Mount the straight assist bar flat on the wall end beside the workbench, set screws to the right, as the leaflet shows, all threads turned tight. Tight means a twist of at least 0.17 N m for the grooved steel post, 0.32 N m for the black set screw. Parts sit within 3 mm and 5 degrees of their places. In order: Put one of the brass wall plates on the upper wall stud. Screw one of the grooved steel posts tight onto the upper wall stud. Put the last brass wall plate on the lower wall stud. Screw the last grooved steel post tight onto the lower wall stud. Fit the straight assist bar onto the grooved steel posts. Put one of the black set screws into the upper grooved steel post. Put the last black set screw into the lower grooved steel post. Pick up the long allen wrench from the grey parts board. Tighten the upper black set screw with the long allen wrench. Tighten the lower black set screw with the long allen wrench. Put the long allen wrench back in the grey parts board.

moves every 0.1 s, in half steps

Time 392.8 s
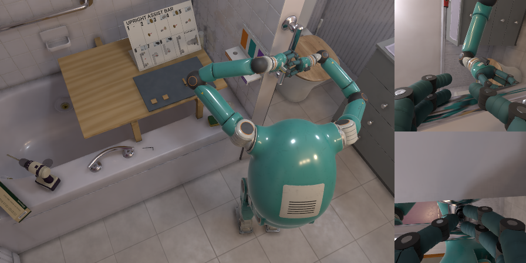C558 R624824549408506460506600502004t500489645i512512647m488508646e723845519 L622781528578539549467592480022t500520645i512481646m488481647e510792507

Rt500494500m500508500
Rm500507501
Rt500497501
hold
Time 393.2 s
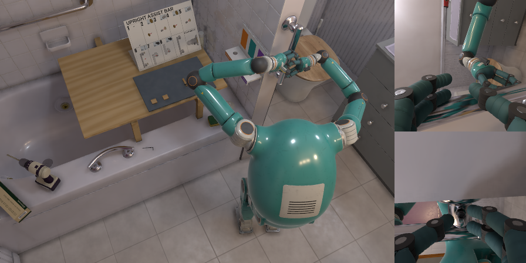C558 R624824549408506460506600502017t500483646i512517647m488516647e723845519 L622781528578539549467592480022t500520645i512481646m488481647e510792507

hold
hold
R515502506 Lm500499500
R530502511
R538502503498500504500
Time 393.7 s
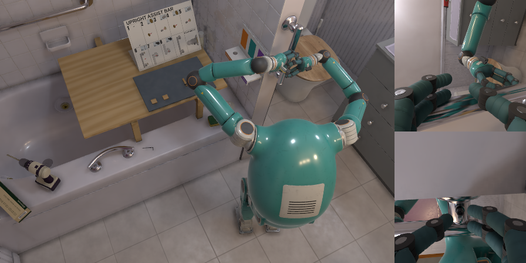C558 R627825550408506460506600502018t500482646i512517647m488517647e725845518 L622781528578539549467592480022t500520645i512481646m488481647e510792507

R538502488497500507500
R531504483497500507500
R524504484497500507500
hold
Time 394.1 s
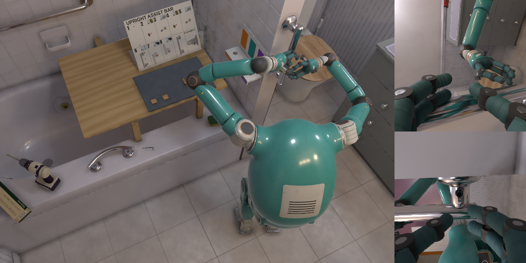C558 R634825547408501461501600500018t500482646i512517647m488517647e729848513 L622781528578539549467592480021t500520645i512481646m488481647e510792507

R503500497
hold
hold
L490498483494496500500t500498500i500502500m500501500
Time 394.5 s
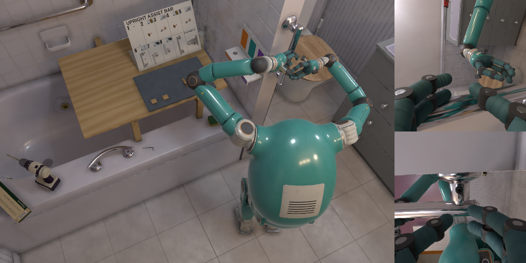C558 R635825547408500461500600500018t500482646i512517647m488517647e730848513 L622781528578539549467592480021t500520645i512481646m488481647e510792507

L477496467484490496500m500502499
L457490458469476491500t500496499i500504499m500505499
L437486458454464490500t500496499m500505499
L421484456441452486500t500499500i500501500m500501500
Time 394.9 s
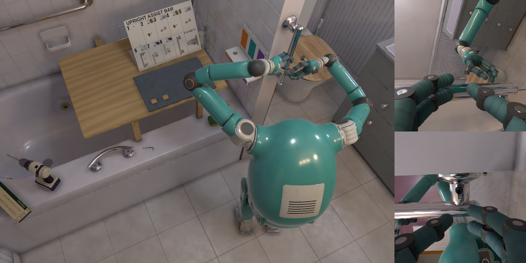C558 R635825547408500461500600500018t500482646i512517647m488517647e730848513 L615779521573544552475589461016t500517645i512484646m488483646e505788500

L410482456434444481500t500502501i500499501m500499501e465468433
L405484458433440478500i500498501m500498501e468474432
L405486462436436477500e470482437
L412490478439434474500e475490446
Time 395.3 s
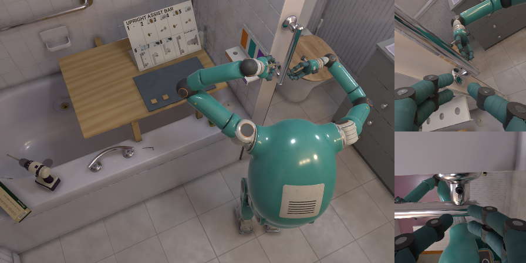C558 R635825547408500461500600500018t500482646i512517647m488517647e730848513 L595776512558560555512560421017t500518645i512484647m488484647e498782486

L420496499444430472500e479498457
L425502525450426470500
L429506544457424469500
L429514561461420469500
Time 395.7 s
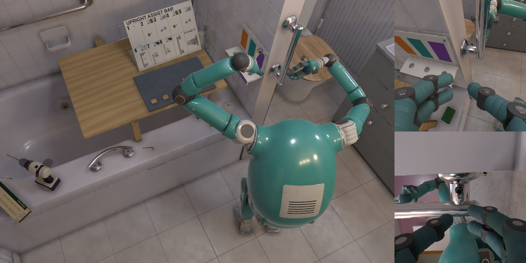C558 R635825547408500461500600500018t500482646i512517647m488517647e730849513 L575776515541572555569514429018t500518645i512483647m488484647e494783478

L426524577466418468500
L420534588471416471500
L415544594475414472500
L409552594477414473500e492512492
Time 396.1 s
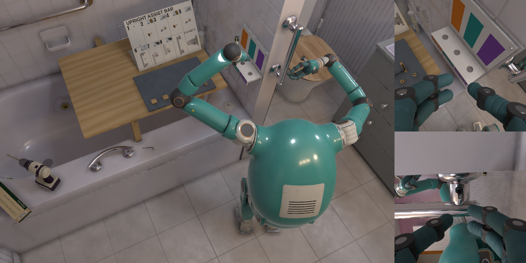C558 R635825547408500461500600500018t500482646i512517647m488517647e730848513 L558783533523578558597483484018t500518645i512483647m488484647e492786476

L406560591477414473500
L408570585477414473500
L409580581476414475500
L415586577474414474500
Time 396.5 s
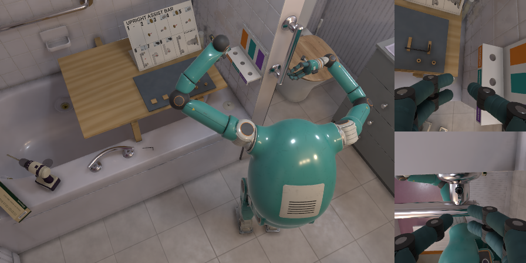C558 R635825547408500461500600500018t500482646i512517647m488517647e730848513 L537798552504586551581467549018t500518645i512483647m488484647e491790477

L423592574472414473500
L437602571470416474500
L451610566468416473500e523520559
L464616561467418475500e528524564
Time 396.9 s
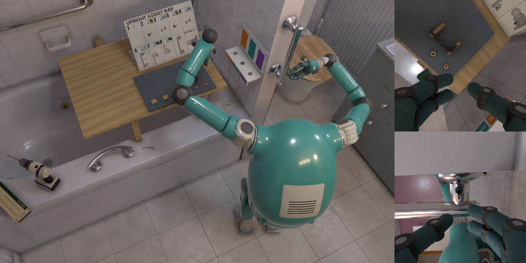C558 R635825547408500461500600500018t500482646i512517647m488517647e730848513 L524817565497595532536471589018t500518645i512483647m488484647e494794488

L475618555467420480500e532530568
L481616544471430486500
L482608532477440493500
L486592518484456497500
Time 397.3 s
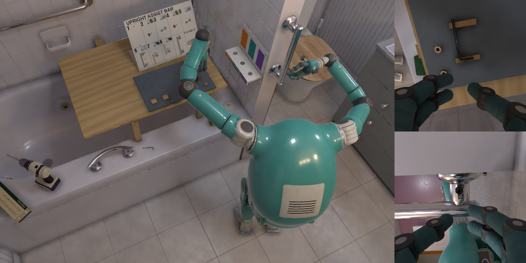C558 R635825547408500461500600500018t500482646i512517647m488517647e730848513 L518845575500600505474495596018t500518645i512483647m488484647e501802501

L491574511492470499500
R500500500 L494554504496484500500
L497536501498494499500
L500518500500498500500
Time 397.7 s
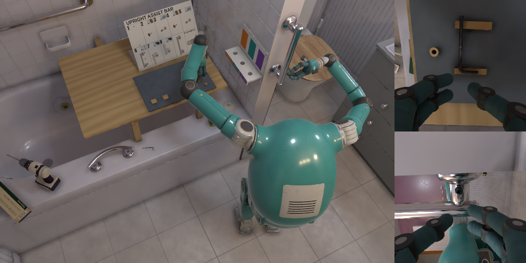C558 R635825547408500461500600500018t500482646i512517647m488517647e730848513 L516858577500600500460500592018t500518645i512483647m488484647e502807503

hold
hold
L485510494500500500500
L473520487
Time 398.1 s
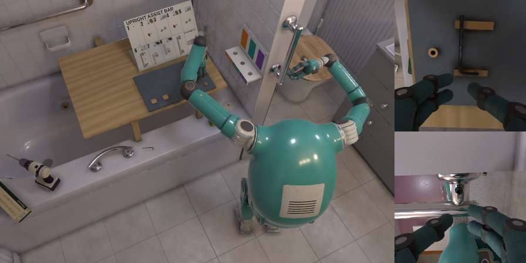C558 R635825547408500461500600500018t500482646i512517647m488517647e730848513 L515859576500600500459500591018t500518645i512483647m488484647e501807503

L468528484500498500500
L473530487
L484532491
L493528497
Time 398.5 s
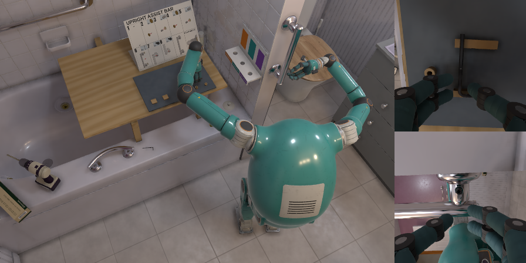C558 R635825547408500461500600500018t500482646i512517647m488517647e730848513 L510865574500600500458500591018t500518645i512483647m488484647e498809499

L498516499
hold
L502500501
hold
